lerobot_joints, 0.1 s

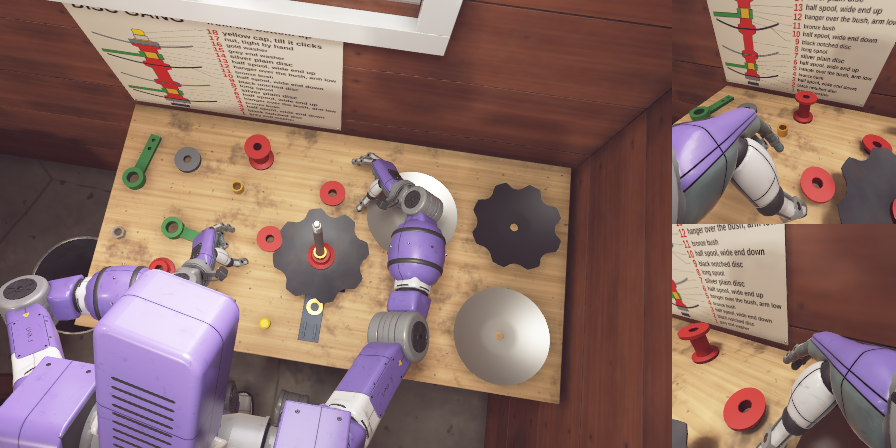R joints 76 25 -29 43 82 -55 -16, 661 -188 83, -11 56 -82, 98 19 0, 96, tips 15 -12 123, 24 106 124, 7 106 126, -10 40 66. L joints 71 45 -78 130 6 -81 129, 453 65 132, 26 -49 -83, -83 -55 7, 45, tips 15 -6 124, 15 -88 125, 7 -43 74, -10 -40 66. Torso joints 392. Base. Camera 219 -202 1349, 25 4 -97, 17 -99 0
{"right_j1.pos": 75.6, "right_j2.pos": 24.8, "right_j3.pos": -29.3, "right_j4.pos": 43.1, "right_j5.pos": 81.5, "right_j6.pos": -54.8, "right_j7.pos": -16.0, "right_grip.pos": 100, "right_thumb_x.pos": 15.3, "right_thumb_y.pos": -12.1, "right_thumb_z.pos": 123.0, "right_index_x.pos": 24.1, "right_index_y.pos": 106.0, "right_index_z.pos": 124.1, "right_middle_x.pos": 6.5, "right_middle_y.pos": 106.4, "right_middle_z.pos": 125.5, "right_ring_x.pos": -10.1, "right_ring_y.pos": 40.3, "right_ring_z.pos": 66.0, "left_j1.pos": 71.0, "left_j2.pos": 45.4, "left_j3.pos": -78.2, "left_j4.pos": 130.0, "left_j5.pos": 5.9, "left_j6.pos": -81.2, "left_j7.pos": 128.7, "left_grip.pos": 47, "left_thumb_x.pos": 15.2, "left_thumb_y.pos": -5.6, "left_thumb_z.pos": 124.4, "left_index_x.pos": 14.8, "left_index_y.pos": -88.1, "left_index_z.pos": 125.5, "left_middle_x.pos": 6.5, "left_middle_y.pos": -43.2, "left_middle_z.pos": 74.0, "left_ring_x.pos": -9.9, "left_ring_y.pos": -40.1, "left_ring_z.pos": 65.7, "t1.pos": 392.2, "forward.pos": 0.0, "left.pos": 0.0, "turn_left.pos": 0.0}

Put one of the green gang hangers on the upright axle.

{"right_j1.pos": 75.6, "right_j2.pos": 24.8, "right_j3.pos": -29.4, "right_j4.pos": 43.1, "right_j5.pos": 81.5, "right_j6.pos": -54.8, "right_j7.pos": -16.1, "right_grip.pos": 100, "right_thumb_x.pos": 15.6, "right_thumb_y.pos": -12.2, "right_thumb_z.pos": 122.5, "right_index_x.pos": 24.1, "right_index_y.pos": 106.0, "right_index_z.pos": 124.1, "right_middle_x.pos": 6.5, "right_middle_y.pos": 106.6, "right_middle_z.pos": 125.1, "right_ring_x.pos": -10.1, "right_ring_y.pos": 40.2, "right_ring_z.pos": 65.3, "left_j1.pos": 67.4, "left_j2.pos": 49.2, "left_j3.pos": -77.2, "left_j4.pos": 131.1, "left_j5.pos": 2.5, "left_j6.pos": -84.6, "left_j7.pos": 135.6, "left_grip.pos": 47, "left_thumb_x.pos": 15.4, "left_thumb_y.pos": -5.4, "left_thumb_z.pos": 124.4, "left_index_x.pos": 14.8, "left_index_y.pos": -88.3, "left_index_z.pos": 125.5, "left_middle_x.pos": 5.7, "left_middle_y.pos": -43.4, "left_middle_z.pos": 73.7, "left_ring_x.pos": -9.9, "left_ring_y.pos": -40.2, "left_ring_z.pos": 65.4, "t1.pos": 392.4, "forward.pos": -0.2, "left.pos": 0.0, "turn_left.pos": 0.0}
